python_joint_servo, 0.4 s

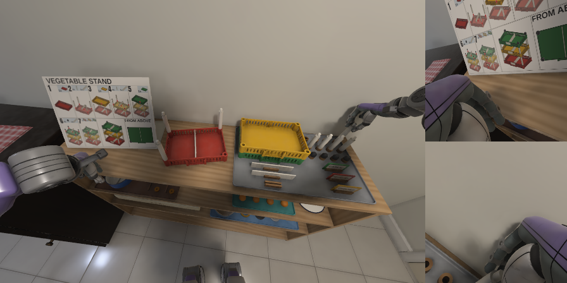R joints 72 70 -63 49 97 -46 -21, 496 -615 115, 0 0 -100, 99 -13 0, 13, tips 15 29 125, 24 56 126, 6 57 126, -10 40 66. L joints 52 84 -64 135 31 -81 101, 350 352 99, 0 0 -100, -76 -65 0, 27, tips 15 -26 124, 24 -68 125, 6 -67 125, -10 -41 66. Torso joints 517. Base. Head -4 50. Camera 106 -6 529, 64 -5 -76, -7 -100 0
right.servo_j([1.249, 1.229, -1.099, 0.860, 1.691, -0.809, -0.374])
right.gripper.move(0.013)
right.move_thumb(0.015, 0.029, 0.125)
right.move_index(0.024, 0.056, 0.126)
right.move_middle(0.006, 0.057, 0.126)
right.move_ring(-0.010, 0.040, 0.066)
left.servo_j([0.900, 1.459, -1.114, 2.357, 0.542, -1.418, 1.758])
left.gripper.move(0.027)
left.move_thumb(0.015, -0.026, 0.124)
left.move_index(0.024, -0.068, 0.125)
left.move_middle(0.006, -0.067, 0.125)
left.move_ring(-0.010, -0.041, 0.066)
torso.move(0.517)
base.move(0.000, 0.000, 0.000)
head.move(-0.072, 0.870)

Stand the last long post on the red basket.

right.servo_j([1.268, 1.249, -1.096, 0.890, 1.672, -0.833, -0.349])
right.gripper.move(0.000)
right.move_thumb(0.017, 0.048, 0.119)
right.move_index(0.022, 0.047, 0.123)
right.move_middle(0.006, 0.051, 0.122)
right.move_ring(-0.010, 0.040, 0.061)
left.move_thumb(0.015, -0.025, 0.124)
left.move_index(0.024, -0.067, 0.126)
left.move_ring(-0.010, -0.040, 0.066)
head.move(-0.071, 0.870)
